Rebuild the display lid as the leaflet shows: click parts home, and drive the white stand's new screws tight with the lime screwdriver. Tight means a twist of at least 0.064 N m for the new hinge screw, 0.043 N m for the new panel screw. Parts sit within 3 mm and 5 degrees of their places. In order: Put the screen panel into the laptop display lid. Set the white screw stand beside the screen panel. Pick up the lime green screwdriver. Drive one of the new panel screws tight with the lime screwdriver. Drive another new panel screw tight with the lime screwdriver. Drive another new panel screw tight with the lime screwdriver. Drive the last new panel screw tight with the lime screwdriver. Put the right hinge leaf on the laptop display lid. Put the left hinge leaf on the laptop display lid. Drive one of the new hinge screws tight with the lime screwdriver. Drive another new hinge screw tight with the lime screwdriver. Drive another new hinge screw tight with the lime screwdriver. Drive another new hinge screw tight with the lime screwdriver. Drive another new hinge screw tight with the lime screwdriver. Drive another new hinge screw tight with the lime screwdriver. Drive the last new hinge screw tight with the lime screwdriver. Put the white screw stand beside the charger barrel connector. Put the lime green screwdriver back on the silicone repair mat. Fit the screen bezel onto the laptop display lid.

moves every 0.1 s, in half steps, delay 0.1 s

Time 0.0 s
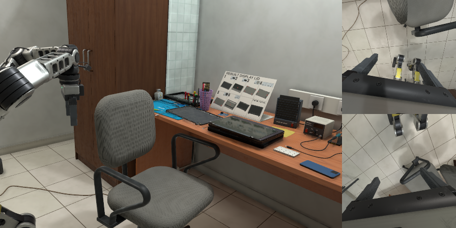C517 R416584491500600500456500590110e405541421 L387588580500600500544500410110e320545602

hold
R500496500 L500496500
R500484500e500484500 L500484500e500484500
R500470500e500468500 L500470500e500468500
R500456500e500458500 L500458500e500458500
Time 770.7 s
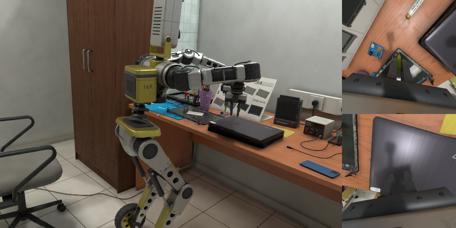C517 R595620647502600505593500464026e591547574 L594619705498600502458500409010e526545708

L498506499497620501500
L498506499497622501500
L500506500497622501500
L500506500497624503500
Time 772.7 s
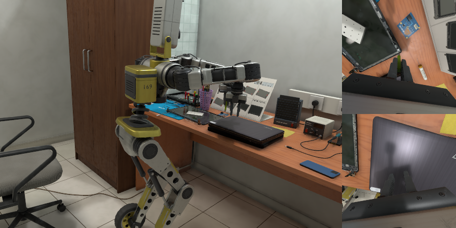C517 R595620647502600505593500464026e591547574 L593619705498600501598502481010e524554714

L500506500497624503500e501504498
L500506500497624503500
L500506500497622501500
L500506500499608502500
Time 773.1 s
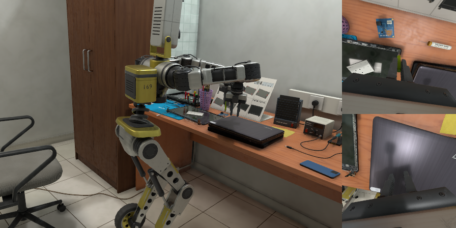C517 R595620647502600505593500464026e591547574 L594619705498600501546502411010e524555714

L500506500499564502500
hold
hold
L500506500500502500500
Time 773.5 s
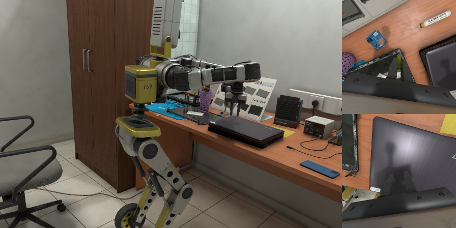C517 R595620647502600505593500464026e591547574 L594619705498600502509502400010e524555713

L500504500
L500498500
L500496500500484500500
L500496500503436499500
L500498500503396499500
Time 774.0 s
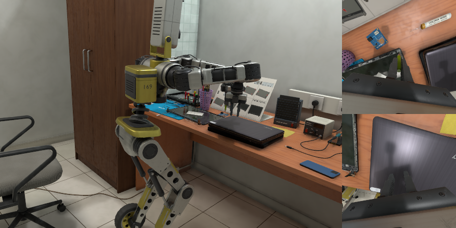C517 R596620647502600505593500464026e591547574 L594619705498600502530502405010e524555713

L498498499503382497500
L497500501503380497500
L499500502503380499500e499488496
L500500500501380498500
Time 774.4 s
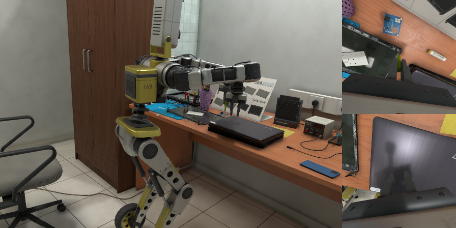C517 R596620647502600505593500464026e591547574 L593619705498600502593503463010e524553713

L501498498503380497500
L498500499503380497500
L500500500503380497500
L500500500503380499500
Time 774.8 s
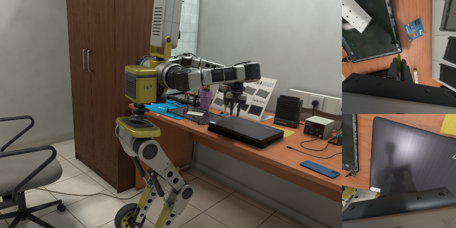C517 R596620647502600505593500464026e591547574 L593619705498600502587501549010e524552713

L500498500501380498500
L500500500503378497500
L500500500503378497500
L499500497503380497500
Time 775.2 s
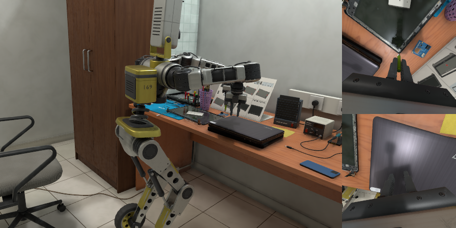C517 R596620647502600505593500464026e591547574 L593619705498600502515498599010e524551713

L500500500503380499500e503488492
L500500500503380499500
L501500498503380497500
L501500498503380497500
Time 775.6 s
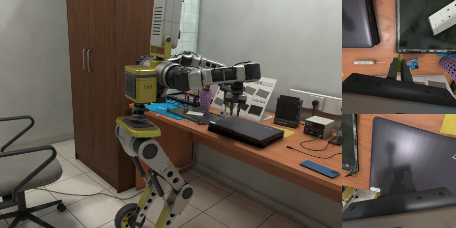C517 R596620647502600505593500464026e591547574 L593619704498600502432497574010e524548712

L502500501501378498500
L502500501501378498500
L500500500503380499500
L500498500503380499500
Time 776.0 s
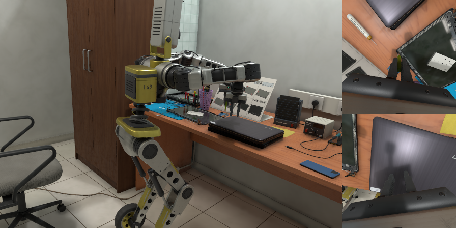C517 R596620647502600505593500464026e591547574 L593619704498600502400498493010e525547711

L502500501503380497500
L502500501503380499500e502486488
L500500500503380499500
L500502500503398499500
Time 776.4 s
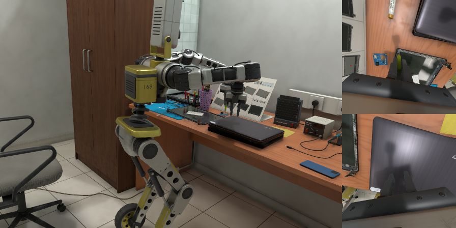C517 R596620647502600505593500464026e591547574 L594619705498600502444500417010e525545708

L497508501501444498500
L500508500500482500500
hold
L500506500500520500500
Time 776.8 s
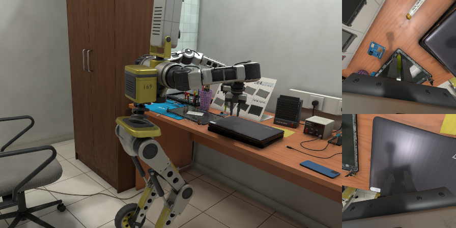C517 R595620647502600505593500464026e591547574 L594619705498600502467501406010e526545708

L500506500498566499500
L500506500497604501500
L500506500497620503500
L500506500497622501500
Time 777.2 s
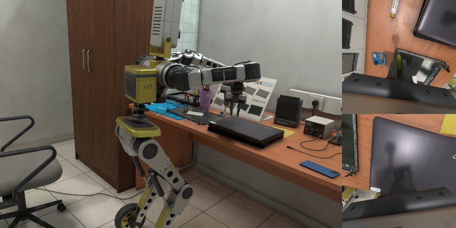C517 R595620647502600505593500464026e591547574 L594619705498600502417499445010e525546709

L498506499497622501500
L498506499497624501500
L498506499497624503500
L500506500497624503500
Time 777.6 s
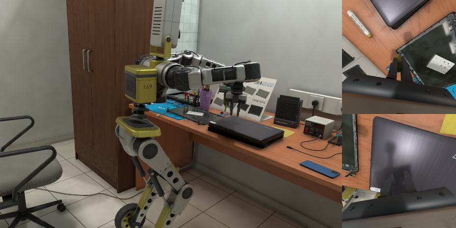C517 R595620647502600505593500464026e591547574 L593619704498600502405497531010e525548711

L498506499497622503500
L498506499497622501500
L498506499497624501500
L499506502497624503500
